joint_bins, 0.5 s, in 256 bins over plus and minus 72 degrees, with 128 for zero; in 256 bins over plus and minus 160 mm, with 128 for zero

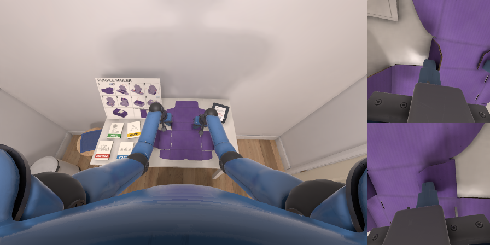R joints -9 21 58 20 -68 5, 574 -67 823, 14 34 -93, 1 -94 -34, 0. L joints -6 18 70 12 -79 6, 572 115 858, 14 -22 -96, 0 -97 23, 0. Torso joints 789. Base. Camera 95 2 1699, 50 1 -86, 3 -100 0

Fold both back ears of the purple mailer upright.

128 128 128 128 128 128 0 122 133 107 140 146 127 1 128 128 128 128
